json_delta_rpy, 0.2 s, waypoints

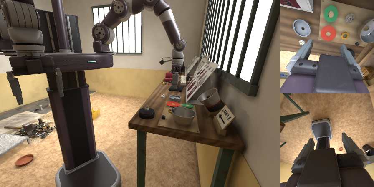R 313 -157 196, 0 0 -100, 0 -100 0, 94. L 375 478 145, 0 0 -100, 51 -86 0, 94. Base. Camera 808 -161 332, -73 61 -31, 64 77 0

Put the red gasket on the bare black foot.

{"right": {"position": {"x": -0.1, "y": 0.4, "z": -11.8}, "rotation": {"roll": 0.1, "pitch": 0.0, "yaw": 0.0}}, "left": {"position": {"x": 0.0, "y": -0.8, "z": -11.6}}, "base": {"forward": 0.3, "left": 0.0, "turn_left": 0.0}}
